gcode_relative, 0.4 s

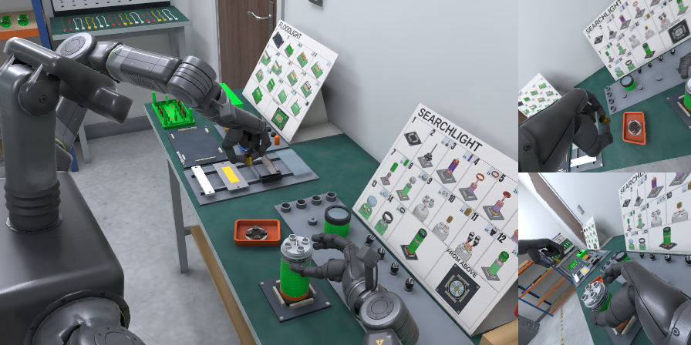R 473 -62 920, -40 88 -27, 91 41 0, 67, tips 15 6 124, 24 88 125, 6 88 125, -10 40 66, -21 39 59. L 479 164 1004, 0 0 -100, -100 1 0, 4, tips 17 -34 106, 18 -60 108, 6 -45 63, -11 -43 56, -22 -42 51. Base. Camera 33 -610 1533, 44 72 -53, 85 -52 0

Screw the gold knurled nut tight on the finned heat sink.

T1 G91 G1 X-6.5 Y13.2 Z-3.9 A0.2 B0.0 C0.2 S67.4
T2 G91 G1 X-7.3 Y-93.7 Z-1.2 A0.4 B0.0 C24.8 S0.0
